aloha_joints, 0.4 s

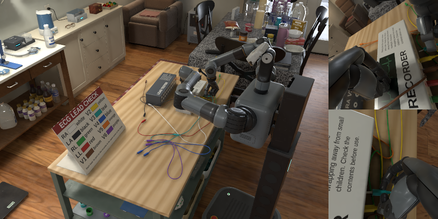R joints 100 90 -122 101 -79 68 -48, 473 -342 33, 13 47 -87, -34 -81 -48, 0, tips 15 34 108, 25 54 109, 6 45 63, -14 43 56. L joints 90 15 -81 75 78 -48 23, 577 -231 101, -1 1 -100, -50 86 1, 0, tips 16 -41 122, 24 -52 125, 6 -51 125, -13 -52 121. Torso joints 572. Base. Camera -229 1270 1129, 45 -69 -57, -84 -55 0
[1.571, 0.267, -1.408, 1.317, 1.363, -0.835, 0.408, 0.00, 0.016, -0.041, 0.122, 0.024, -0.052, 0.125, 0.006, -0.051, 0.125, -0.013, -0.052, 0.121, 1.739, 1.579, -2.127, 1.768, -1.373, 1.189, -0.833, 0.00, 0.015, 0.034, 0.108, 0.025, 0.054, 0.109, 0.006, 0.045, 0.063, -0.014, 0.043, 0.056, 0.572, 0.000, 0.000, 0.000]

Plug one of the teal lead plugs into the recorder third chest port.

[1.556, 0.260, -1.418, 1.310, 1.353, -0.826, 0.407, 0.00, 0.016, -0.042, 0.121, 0.024, -0.049, 0.124, 0.006, -0.049, 0.124, -0.013, -0.050, 0.121, 1.727, 1.546, -2.117, 1.731, -1.356, 1.185, -0.837, 0.00, 0.018, 0.042, 0.104, 0.024, 0.046, 0.104, 0.006, 0.045, 0.064, -0.013, 0.042, 0.057, 0.571, 0.000, 0.000, 0.000]
